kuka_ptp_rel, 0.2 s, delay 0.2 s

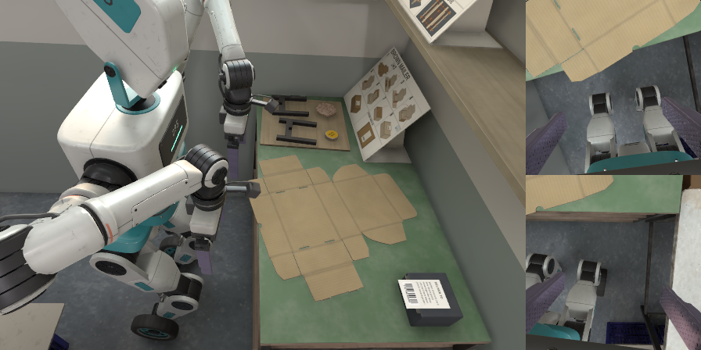R joints -13 130 39 133 -48 78 -124, 289 -234 219, 0 0 -100, 0 -100 0, 128. L joints 158 11 -125 114 -27 64 -115, 303 35 235, 0 0 -100, 0 -100 0, 128. Torso joints 305. Base. Camera 405 -609 897, -3 66 -75, 99 11 6

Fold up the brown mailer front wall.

R: PTP_REL {A1 0.15, A2 -0.24, A3 -0.12, A4 0.10, A5 -0.09, A6 0.14, A7 -0.04}
SET_base({forward 0.0, left 0.0, turn_left 0.83})
